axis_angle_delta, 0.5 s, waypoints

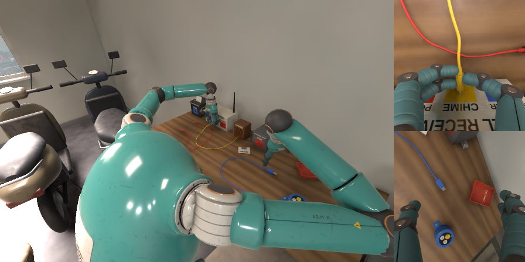R 469 -173 149, 51 9 -86, 81 -39 44, 126, tips 0 -75 146, 12 74 147, -12 74 147. L 555 327 33, 1 0 -100, 7 100 0, 4, tips 0 12 128, 12 -9 130, -12 -10 130. Base. Camera -81 -408 622, 48 69 -55, 78 -61 -8

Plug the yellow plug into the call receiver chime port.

right position: 0.1 0.0 0.0
left position: 1.5 0.0 0.1; rotation: 0.09 -1.00 0.00 0.2; gripper: 0.0; thumb: 0.0 -1.3 -0.8; index: 0.0 1.1 -0.6; middle: 0.0 1.2 -0.7
base: 0.0 0.0 0.0
